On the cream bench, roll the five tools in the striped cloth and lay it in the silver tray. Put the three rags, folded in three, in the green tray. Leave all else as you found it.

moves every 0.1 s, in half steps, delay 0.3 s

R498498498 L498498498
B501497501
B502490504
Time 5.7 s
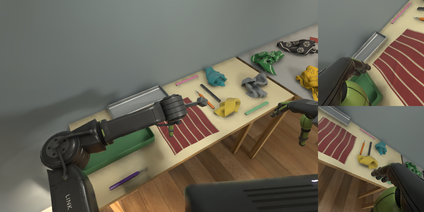C548 R604628340499600501469499595096t515488623i521606624m504606625r487607622l472604602e661630289 L508648361500600500531500405096t515512623i521394624m504394625r487393622l472396602e445608305

B504481508
B507472513
B509463516
B510456519
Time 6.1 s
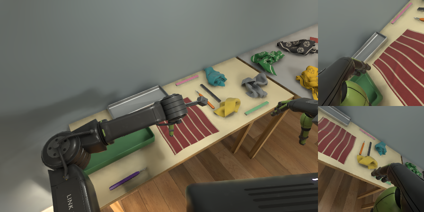C548 R605627341500600501469499595096t515488623i521606624m504606625r487607622l472604602e662630290 L508648362500600500531500405096t515512623i521394624m504394625r487393622l472396602e447608305

B512451521
B513447523
B514444525
B514443525
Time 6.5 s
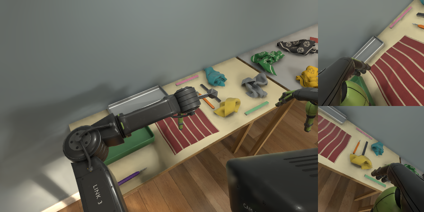C548 R614628353499600500464499593096t515488623i521606624m504606625r487607622l472604602e673630304 L516648369500600500536500407096t515512623i521394624m504394625r487393622l472396602e457607309

B514443525
B513445524
B512451522
B511456519
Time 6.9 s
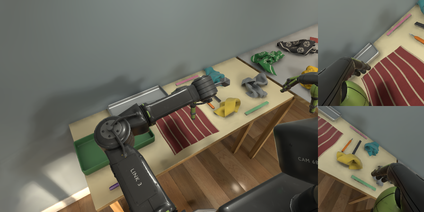C548 R627628372499600500458499591096t515488623i521606624m504606625r487607622l472604602e689630328 L528648381500600500543500410096t515512623i521394624m504394625r487393622l472396602e473607317

B509462516
B507470513
B505479509
B503488505
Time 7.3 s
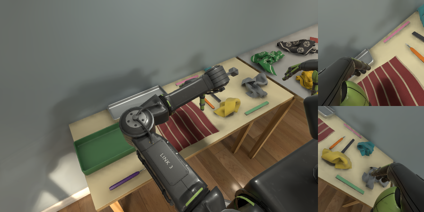C548 R638628392499600500451499587096t515488623i521606624m504606625r487607622l472604602e702630350 L539648393500600500549500413096t515512623i521394624m504394625r487393622l472396602e487608324

hold
hold
hold
hold
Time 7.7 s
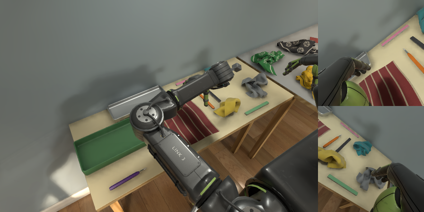C548 R641628399499600500449499586096t515488623i521606624m504606625r487607622l472604602e707630361 L542648398500600500551500414096t515512623i521394624m504394625r487393622l472396602e494608328

hold
hold
hold
hold
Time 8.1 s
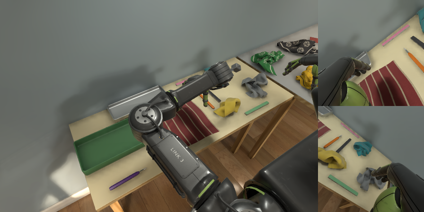C548 R641628398499600500449499586096t515488623i521606624m504606625r487607622l472604602e707630360 L542648397500600500551500414096t515512623i521394624m504394625r487393622l472396602e494608328

hold
hold
R501494498 L501494498
R499482497e500486500 L501482498e502484501
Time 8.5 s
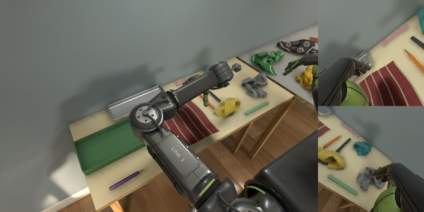C548 R641628398499600500449499586096t515488623i521606624m504606625r487607622l472604602e707630360 L542648397500600500551500414096t515512623i521394624m504394625r487393622l472396602e494607329

R499466497e500470500 L499466497e502468501
R499452497e499458502 L497452497e502458501
R499450497e499456502 L499452497e502458501
R499456497e500460500 L499456497e501458503
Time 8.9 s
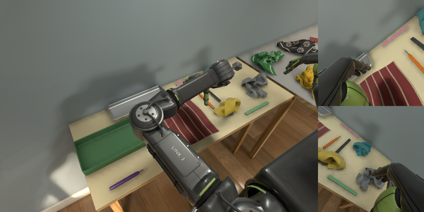C548 R641625398499600500449499586096t515488623i521606624m504606625r487607622l472604602e707629361 L542645398500600500551500414096t515512623i521394624m504394625r487393622l472396602e494606329

R499458497e501462498 L501458498e501460503
R499458497e501462498 L499460497e501460503
R499468497e500470494 L499470497e501464503
L499486497
